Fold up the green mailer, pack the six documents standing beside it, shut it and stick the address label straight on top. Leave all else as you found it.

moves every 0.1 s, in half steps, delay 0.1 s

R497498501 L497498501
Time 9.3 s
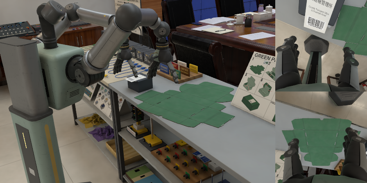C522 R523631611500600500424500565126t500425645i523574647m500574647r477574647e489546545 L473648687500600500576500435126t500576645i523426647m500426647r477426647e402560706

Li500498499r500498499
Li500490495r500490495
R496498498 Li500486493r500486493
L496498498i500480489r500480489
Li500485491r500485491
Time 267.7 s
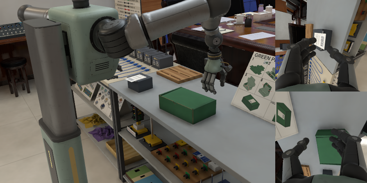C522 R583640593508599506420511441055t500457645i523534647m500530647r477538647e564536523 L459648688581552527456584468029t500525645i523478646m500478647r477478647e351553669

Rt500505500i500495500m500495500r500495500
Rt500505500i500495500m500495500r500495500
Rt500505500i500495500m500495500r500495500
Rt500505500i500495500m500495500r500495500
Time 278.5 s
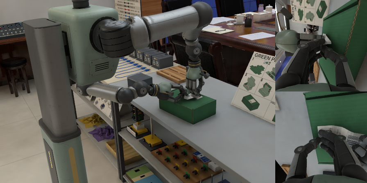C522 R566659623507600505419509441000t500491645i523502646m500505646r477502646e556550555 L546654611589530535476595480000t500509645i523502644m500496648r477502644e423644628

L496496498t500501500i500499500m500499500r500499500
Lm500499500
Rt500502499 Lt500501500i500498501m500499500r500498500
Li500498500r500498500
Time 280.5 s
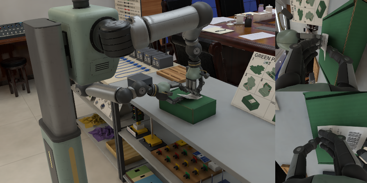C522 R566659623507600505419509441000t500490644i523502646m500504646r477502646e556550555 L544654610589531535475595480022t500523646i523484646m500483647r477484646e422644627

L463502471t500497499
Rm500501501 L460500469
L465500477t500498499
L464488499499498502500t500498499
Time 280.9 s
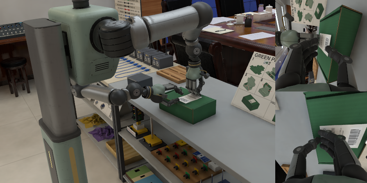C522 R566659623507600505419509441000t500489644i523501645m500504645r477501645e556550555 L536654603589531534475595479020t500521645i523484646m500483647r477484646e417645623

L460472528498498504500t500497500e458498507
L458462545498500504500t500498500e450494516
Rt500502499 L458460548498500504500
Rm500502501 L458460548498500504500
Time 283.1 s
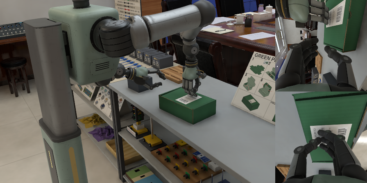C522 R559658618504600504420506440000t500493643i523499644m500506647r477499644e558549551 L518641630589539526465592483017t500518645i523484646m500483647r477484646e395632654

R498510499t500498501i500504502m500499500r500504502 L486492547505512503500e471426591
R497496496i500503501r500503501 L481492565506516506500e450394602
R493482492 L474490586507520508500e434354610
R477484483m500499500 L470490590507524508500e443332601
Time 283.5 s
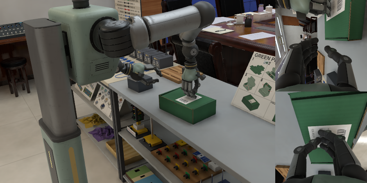C522 R559658618504600504420505440000t500491644i523502646m500507647r477502646e558549551 L514639645589541518460591491017t500518645i523484646m500483647r477484646e385610675

R463498471t500505498i500498499m500496498r500498499 L470492581507522508500e460340578
R472508476t500509495i500496498m500494497r500496498 L478492558505516507500
R491512488t500510495i500496498m500493497r500496498 L486492538503512504500
R500516496t500503499i500500501m500497499r500500501 L489496528501508503500
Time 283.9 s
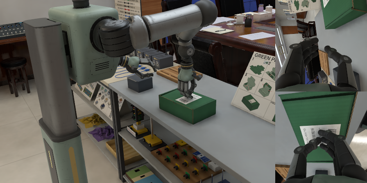C522 R554658614504600504420506440000t500493642i523500644m500506647r477500644e559549548 L509638657589545510455589499017t500518645i523484646m500483647r477484646e379584686

R499512497t500498501i500503502m500499500r500503502 L491496529503508504500
R497496496 L491496525504506502500
R492484494t500498500 L493498521502504501500
R476486481 L495498509
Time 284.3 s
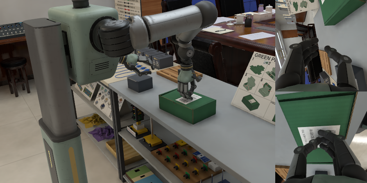C522 R554658614504600503420505440000t500491643i523501646m500507647r477501646e559548548 L507638664588546506453588503017t500518645i523484646m500483647r477484646e377576688

R464496469500500500500t500504498i500499499m500496498r500499499 L498496499502502501500
R472506476t500509496i500496498m500494497r500496498
R489512492t500510496i500496498m500493497r500496498 L499498497500500500500
R498514499t500503499i500500499m500497499r500500499
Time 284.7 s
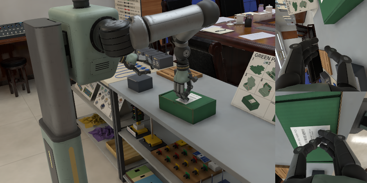C522 R548658610504600504420506440000t500493642i523500645m500506646r477499645e560549546 L507637664588547505453588504017t500518645i523484646m500483647r477484646e377575688

R501514498t500498501i500504501m500498499r500504501
R499512497t500497501i500504502m500499500r500504502
hold
hold
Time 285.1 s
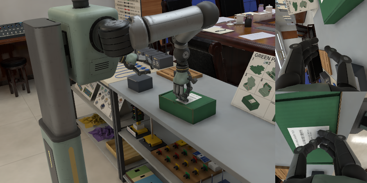C522 R548660610504600503420505440000t500491643i523501645m500506645r477501645e560549546 L507638665588547505453588504017t500518645i523484646m500483647r477484646e377575688

hold
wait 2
L502496496
hold
hold
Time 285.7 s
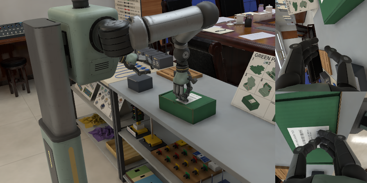C522 R548660610504600503420505440000t500491643i523501645m500506645r477501645e560549546 L507637664588547505453588503017t500518645i523484646m500483647r477484646e377575688

Rm500499501
Rt500501500
R501504498t500500501i500502501m500500501r500502501 Lt500502500i500498500m500498500r500498500
R505472496t500487505i500516505m500514505r500516505 Lt500505500i500494500m500495500r500494500
R508440489t500461506i500538506m500538506r500538506 Lt500508500i500491500m500492500r500491500
R517434473t500450502i500552502m500554501r500552502e506454464 L496492498t500511500i500489500m500490500r500489500
R528446452t500453497i500541499m500542498e509458450 L494486499t500512500i500489500m500489500r500489500
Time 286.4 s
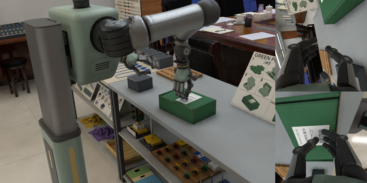C522 R550652609504600503420505440041t500471649i523525651m500529652r477525651e561543541 L507637665588547505453588503028t500524645i523477646m500477647r477477647e377575688

R536460442t500469495i500527496m500527495r500527496 L495484502t500512500i500489500m500488500r500488500
R540466438t500484496i500516496m500512496r500516496 L496486503t500512500i500488500m500488500r500488500
R542468439 L498486504t500512500i500488500m500488500r500488500
R541468440t500498499m500502499 L496486503t500513500i500488500m500488500r500488500
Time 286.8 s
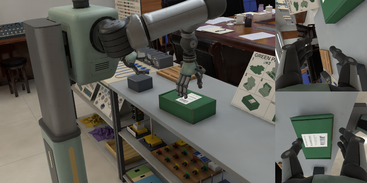C522 R558643596504600504420506440113t500434645i523561648m500564647r477561648e563537527 L506634666588547505453588503055t500537645i523464647m500464647r477463647e376571688

R541466440 L494486503t500511500i500490500m500490500r500490500
R539466439t500501500m500499500 L494486503r500494500
R540466438e495480441 L495484502
R542466439 L495486502
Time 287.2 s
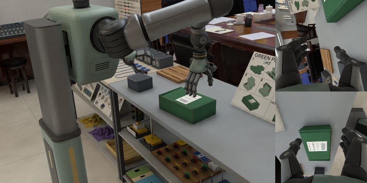C522 R568635582504600504420506440113t500434645i523564647m500564647r477564647e563533512 L505631667588547505453588504078t500549645i523452647m500452647r477452647e376567688

R540466438 L495486504
R540466438t500499500 L495486504
R540466438 L496486503
R537470443 L495486502
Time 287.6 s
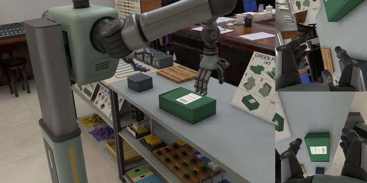C522 R576629571504600504420505440113t500434645i523564647m500564647r477564647e561531498 L504629668588547505453588503079t500549645i523452647m500452647r477452647e375563688

R523480465
L498496499
hold
hold
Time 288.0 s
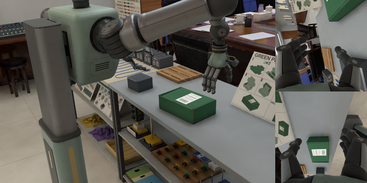C522 R580626565504600504420505440113t500433645i523564647m500564647r477564647e561530494 L504627668588547505453588504079t500549645i523452647m500452647r477452647e375562688

hold
hold
L496498495
L495498497
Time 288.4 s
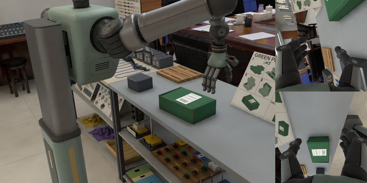C522 R580626565504600503420505440113t500433645i523564647m500564647r477564647e561530494 L504627668588547505453588503079t500549645i523452647m500452647r477452647e375562688

hold
hold
hold
hold
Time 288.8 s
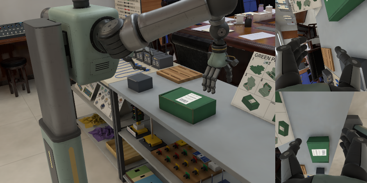C522 R580626565504600503420505440113t500433645i523564647m500564647r477564647e561530495 L504627668588547505453588503079t500549645i523452647m500452647r477452647e375561688

hold
hold
hold
hold
